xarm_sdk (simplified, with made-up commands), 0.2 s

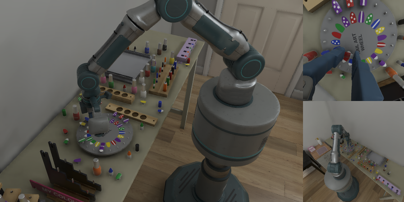R 387 479 864, -2 -2 -100, -88 48 1, 25. Base. Camera -248 969 1672, 46 -61 -64, -78 -63 5
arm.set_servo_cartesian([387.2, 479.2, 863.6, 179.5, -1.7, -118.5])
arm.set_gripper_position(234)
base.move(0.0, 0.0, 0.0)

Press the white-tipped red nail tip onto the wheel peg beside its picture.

arm.set_servo_cartesian([399.1, 492.1, 865.6, 180.1, -0.1, -140.2])
arm.set_gripper_position(3)
